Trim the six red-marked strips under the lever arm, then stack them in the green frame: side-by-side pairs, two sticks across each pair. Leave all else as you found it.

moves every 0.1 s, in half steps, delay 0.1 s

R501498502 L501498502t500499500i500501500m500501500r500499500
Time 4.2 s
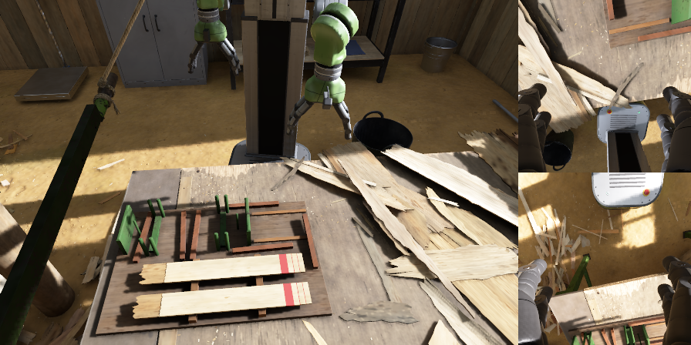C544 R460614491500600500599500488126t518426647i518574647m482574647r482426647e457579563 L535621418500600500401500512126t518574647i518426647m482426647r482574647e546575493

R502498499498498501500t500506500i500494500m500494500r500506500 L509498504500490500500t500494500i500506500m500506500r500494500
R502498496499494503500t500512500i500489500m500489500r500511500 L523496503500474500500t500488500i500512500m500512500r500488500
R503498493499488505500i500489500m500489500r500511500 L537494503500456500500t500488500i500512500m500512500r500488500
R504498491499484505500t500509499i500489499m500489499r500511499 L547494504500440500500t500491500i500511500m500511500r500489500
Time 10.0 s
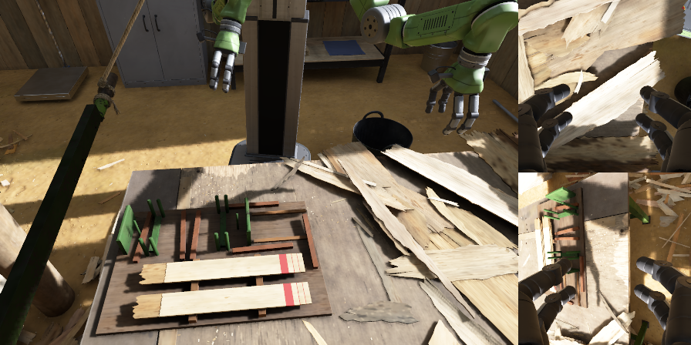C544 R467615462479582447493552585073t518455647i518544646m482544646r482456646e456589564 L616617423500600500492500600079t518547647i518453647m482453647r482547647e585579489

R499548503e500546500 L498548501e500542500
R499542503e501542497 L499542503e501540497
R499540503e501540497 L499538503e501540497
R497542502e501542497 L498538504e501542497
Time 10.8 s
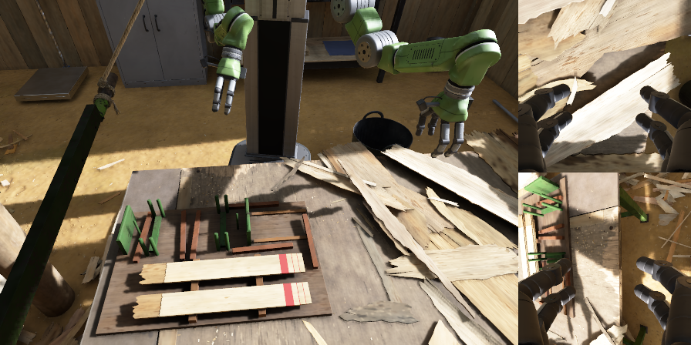C544 R467634462479582447493553585073t518455647i518544646m482544646r482456646e456608564 L616636423500600500492500600079t518547647i518453647m482453647r482547647e584597489

R498542504e501544497 L498542504e501542497
R498534501e501540497 L499532503e501538497
R498522501e501532495 L499520503e502530496
hold
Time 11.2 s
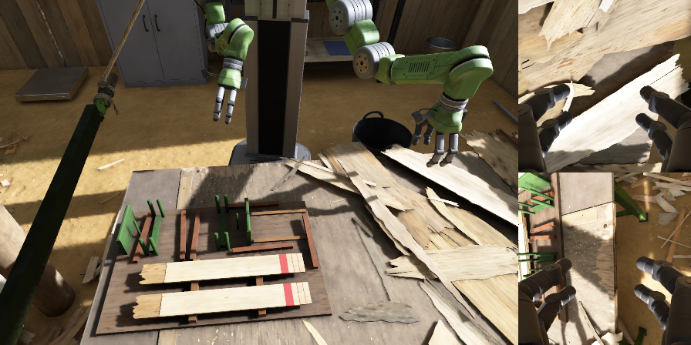C544 R467642462479582447493553585073t518455647i518544646m482544646r482456646e456617564 L617644423500600500492500600078t518547647i518453647m482453647r482547647e584606489

hold
R499500503
hold
hold
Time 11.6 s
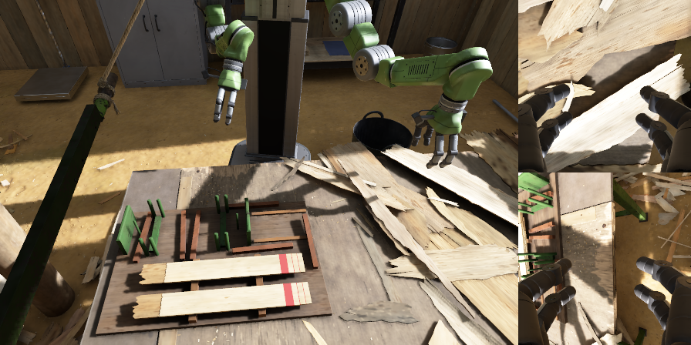C544 R467643462479582447493553585073t518455647i518544646m482544646r482456646e456618564 L617644423500600500492500600078t518547647i518453647m482453647r482547647e585608489

B500500499
B501502494
B504504486
B506507476
B508509467
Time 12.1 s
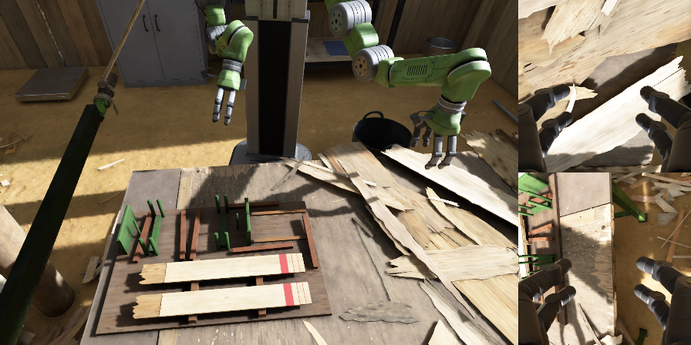C544 R466643463478582447494553585073t518455647i518544646m482544646r482456646e457619564 L614644421500600500494500600079t518548647i518453647m482453647r482547647e584608487

B510512459
B513514451
B515516443
B517518436
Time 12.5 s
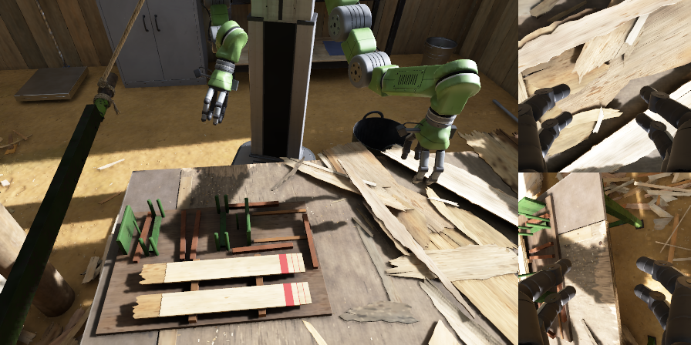C544 R457643463473582450504553585073t518455647i518544646m482544646r482456646e460619565 L600644405500600500505500600079t518547647i518453647m482453647r482547647e577608474

B518520430
B519521425
B520521421
B522522418
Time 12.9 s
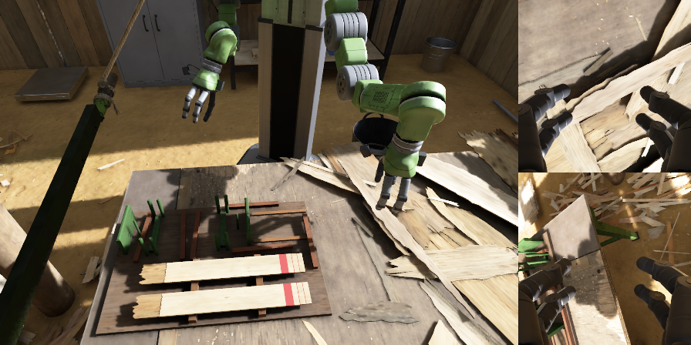C544 R443643467463582457520552583073t518455647i518544646m482544646r482456646e465619566 L572645382500600500525500597078t518547647i518453647m482453647r482547647e563608454

B523523415
B523524414
B522523414
B522523415
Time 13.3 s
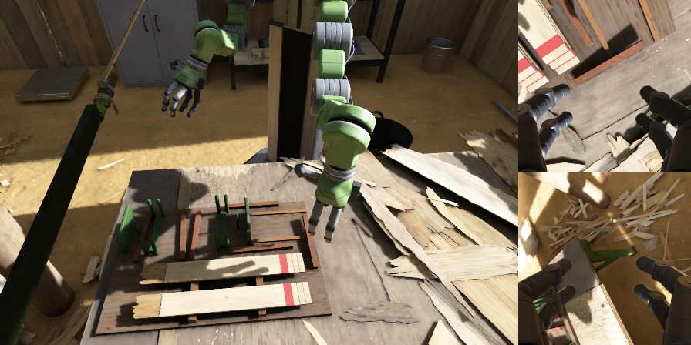C544 R426643475454582467540552575073t518455647i518544646m482544646r482456646e472619566 L531645361500600500547500588078t518547647i518453647m482453647r482547647e539608434

B522523416
B521522420
B520521423
B519520428
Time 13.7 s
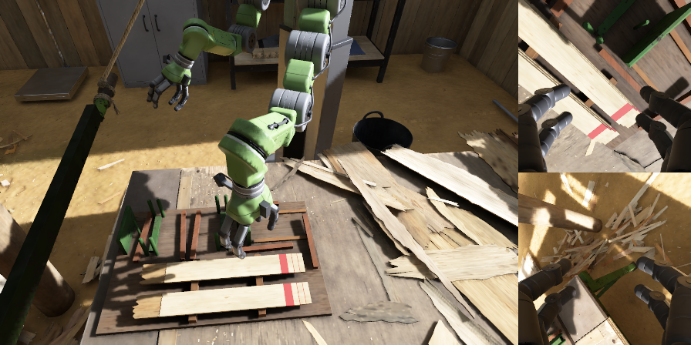C544 R413643487447582479557553564073t518455647i518544646m482544646r482456646e479619565 L487644352500600500567500574078t518547647i518453647m482453647r482547647e512608420

R500498504 B517519434
B515516440
B515513445
B514511452
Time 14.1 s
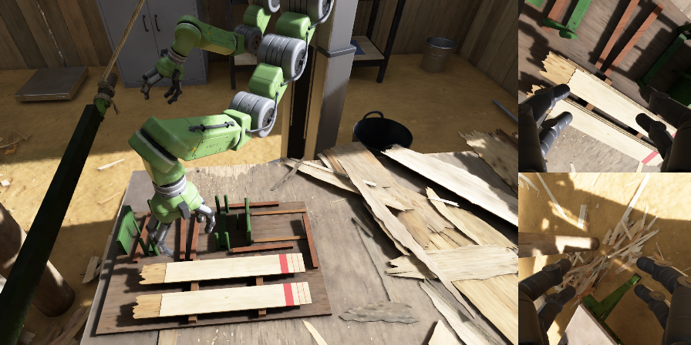C544 R405642500444582489568553551073t518455647i518544646m482544646r482456646e484619562 L452643353500600499580500560078t518547647i518453647m482453647r482547647e490607413

B511510463
B507508473
B504506482
L502502496 B503503490
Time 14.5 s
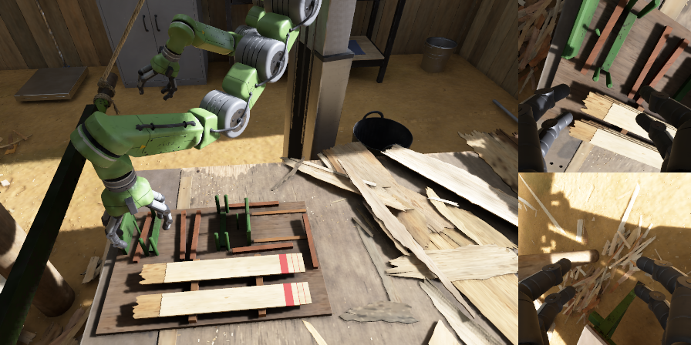C544 R399643507444583496573552544073t518455647i518544646m482544646r482456646e485619560 L430644356501600500586500551078t518547647i518453647m482453647r482547647e475607412

hold
hold
L487514489
L491512489
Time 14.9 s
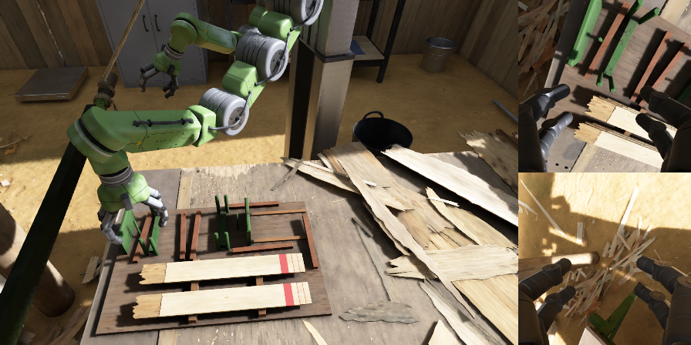C544 R400642509443582496574553542073t518455647i518544646m482544646r482456646e486619559 L428643357500600499587501549078t518547647i518453647m482453647r482547647e473607412

L494510490
hold
hold
hold
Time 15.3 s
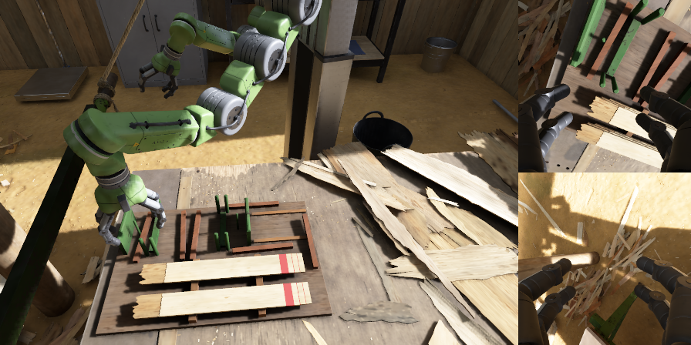C544 R400642509443582496574553542073t518455647i518544646m482544646r482456646e485619559 L427643357500600500587500549078t518547647i518453647m482453647r482547647e472606411

L496528486496500498500
R498502497 L503546482492500495500
L508564479488498491500
L513572478481498488500
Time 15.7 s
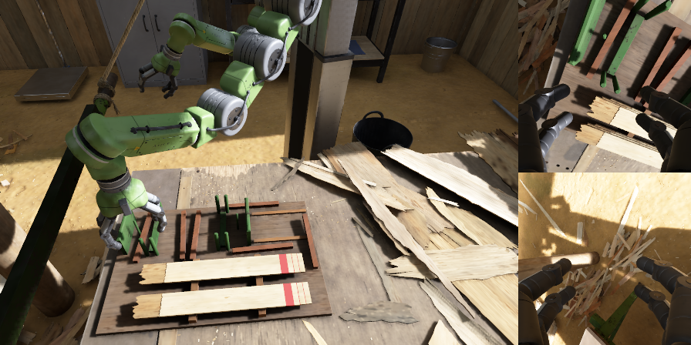C544 R400642509443582496574553542073t518455647i518544646m482544646r482456646e485619559 L428647356501600497587500549078t518547647i518453647m482453647r482547647e473608412

L511572479481498488500
L508562481485498490500
L503550486490498495500
L501538490492500495500
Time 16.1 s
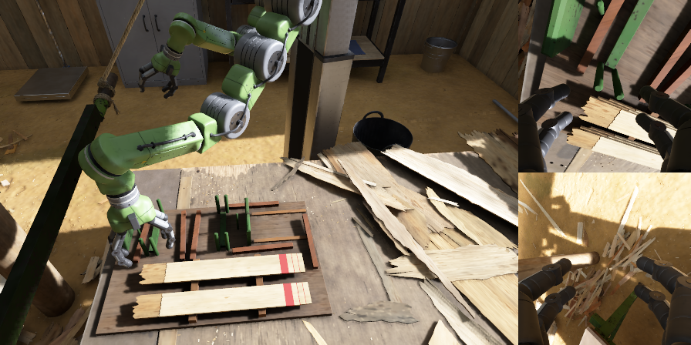C544 R400642509443582496574553542073t518455647i518544646m482544646r482456646e485618559 L431660352509599486586500551079t518547647i518453647m482453647r482547647e474612416

L498524492
hold
hold
L497506495
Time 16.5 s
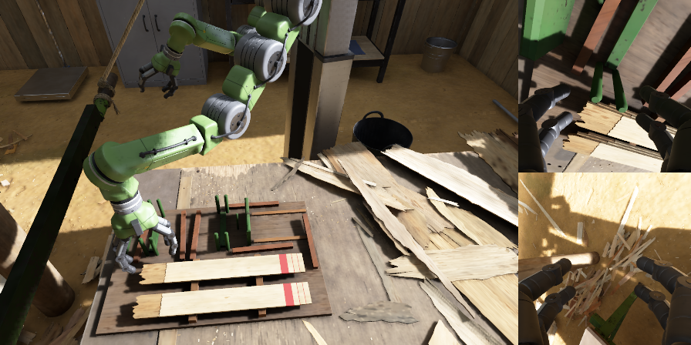C544 R400642509443582496574553542073t518455647i518544646m482544646r482456646e485618559 L432664352511598482586500551079t518547647i518453647m482453647r482547647e474614417

L497508495
L497522495
L498536497500500500500
L498538497
L497530499
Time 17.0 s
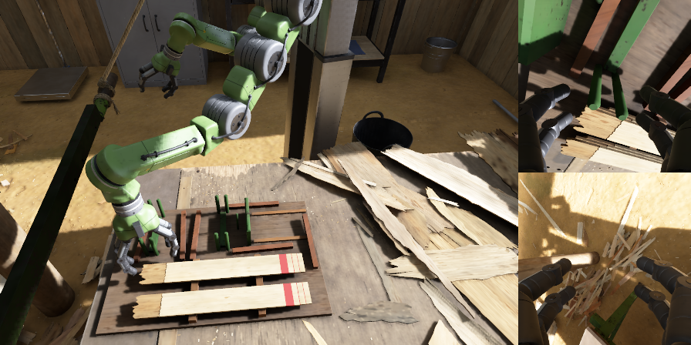C544 R400642509443582496574553542073t518455647i518544646m482544646r482456646e485618559 L432667352511598482586500551079t518547647i518453647m482453647r482547647e474615418

L496520512
L496512528
L496506540
L496504544
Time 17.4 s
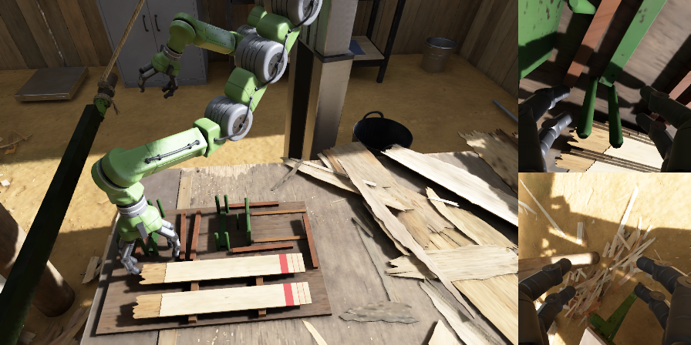C544 R400642509443582496574553542073t518455647i518544646m482544646r482456646e485618559 L432670355511598482586500551079t518547647i518453647m482453647r482547647e475618421

L496506540500500500500
L496506528
L496500512
L496494498
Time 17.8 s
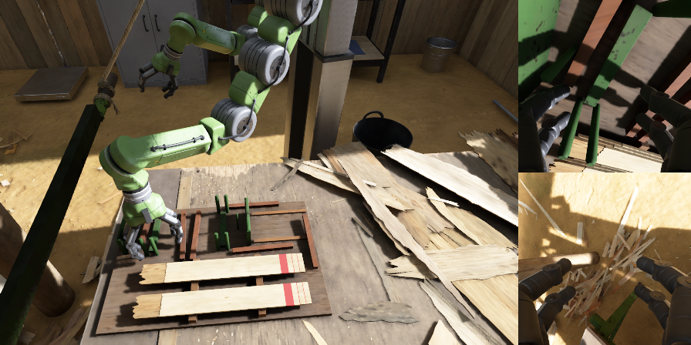C544 R400642509443582496574553542073t518455647i518544646m482544646r482456646e485618559 L432670364510598482586501551079t518547647i518453647m482453647r482547647e478623427

L498496492
hold
L497506495
hold
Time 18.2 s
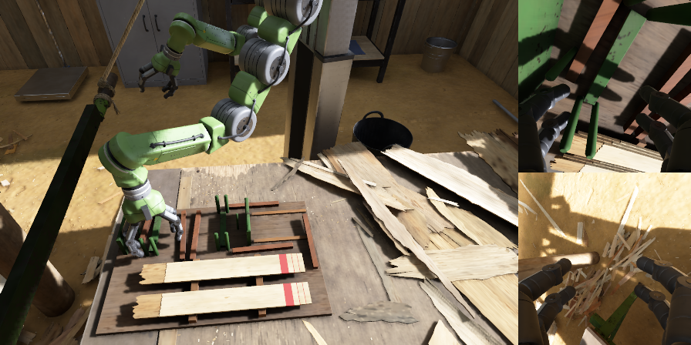C544 R400642509443582496574553542073t518455647i518544646m482544646r482456646e485618559 L432668364510598482586500551079t518547647i518453647m482453647r482547647e477623427

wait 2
L497508495
L495510491
L494512490
L495512491
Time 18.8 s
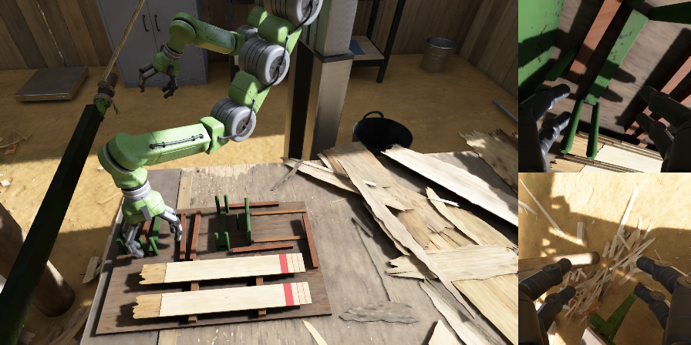C544 R400642509443582496574553542073t518455647i518544646m482544646r482456646e485618559 L432668364510598482586500551079t518547647i518453647m482453647r482547647e477622426

hold
hold
L495506496
Lt500499500
L497492495t500493500i500506500m500506500r500494500
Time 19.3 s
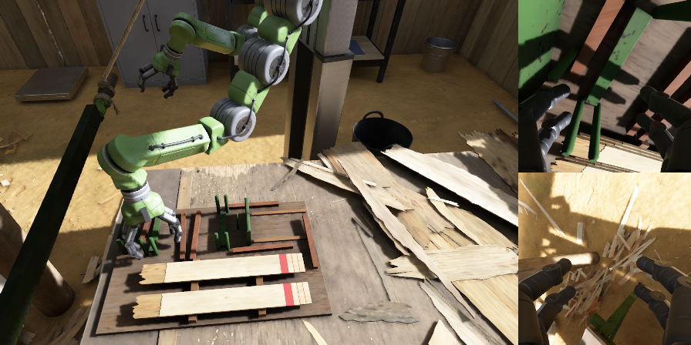C544 R400642509443582496574553542073t518455647i518544646m482544646r482456646e485618559 L431669364510598482586500551079t518547647i518453647m482453647r482547647e477622426

L497470495t500488500i500511500m500511500r500489500
L495442496501502502500t500489500i500512500m500512500r500488500
L495420499503506501500t500489500i500512500m500512500r500488500
L489430513505510501500t500488500i500512500m500512500r500488500
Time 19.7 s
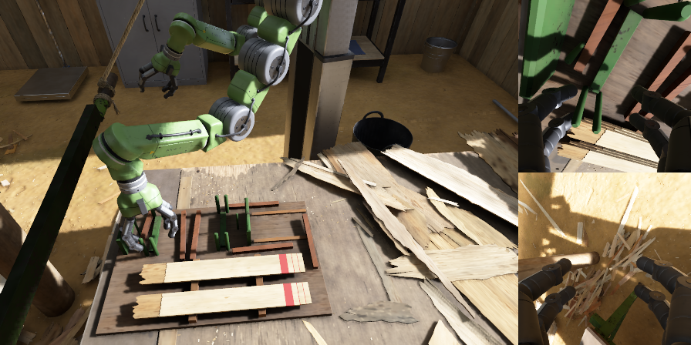C544 R400642509443582496574553542073t518455647i518544646m482544646r482456646e485618559 L431660364509598482587501550057t518536647i518463647m482462647r482537647e476621425

L482460532507516503500t500488500i500512500m500500499r500488500
L477486544507518503500t500488500i500512500m500496500r500488500
L477494551509522504500t500496499i500506499m500508499r500494499
L471498571511530507500t500488496i500518494m500527494r500482494
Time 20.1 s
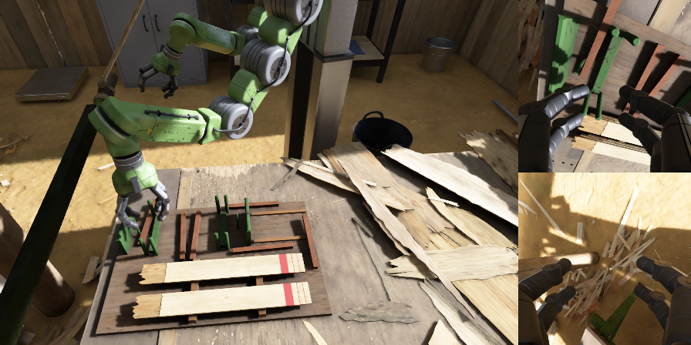C544 R400642509443582496574553542073t518455647i518544646m482544646r482456646e485618559 L428650372505599485592502540030t518522647i518476647m482465647r482524647e475620426

L469510589514536508500t500498500i500504500m500505500r500496500
L469528591515540510500m500502501
L472548578513538511500t500502502i500497502m500498502r500503502
L479566550511530507500t500491497i500513496m500516496r500487496
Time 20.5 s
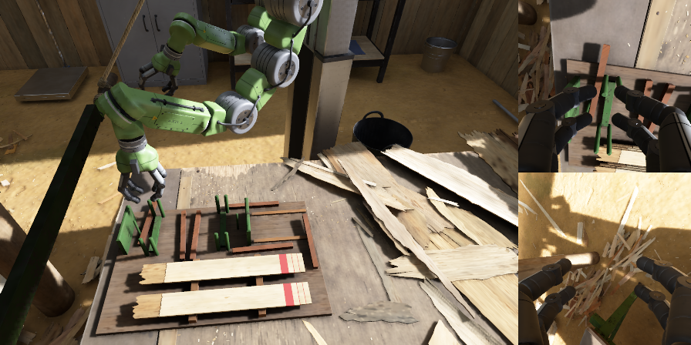C544 R400642509443582496574553542073t518455647i518544646m482544646r482456646e485618559 L423651391496600493599505515020t518519646i518482646m482477646r482518646e478622434

L487572524510522505500t500501500i500499500m500504500r500501500
L492562510507514503500
L496548500504508502500t500506502r500510503
L498532497r500508502
